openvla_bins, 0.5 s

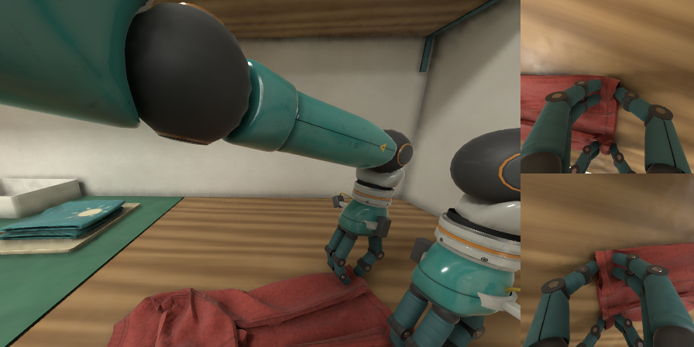R 203 222 211, -11 97 22, -97 -6 -23, 19, tips 0 -21 146, 12 16 147, -12 15 147. L 175 191 338, -12 97 22, 97 7 23, 18, tips 0 19 145, 12 -16 147, -12 -17 146. Base. Head 18 14. Camera 286, 0 -97 -24

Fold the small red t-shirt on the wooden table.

128 128 128 128 128 128 0 128 132 128 128 122 127 128 122 127 128 128 128 128 128 128 7 128 124 128 128 134 128 128 133 128 128 128 128 128 128
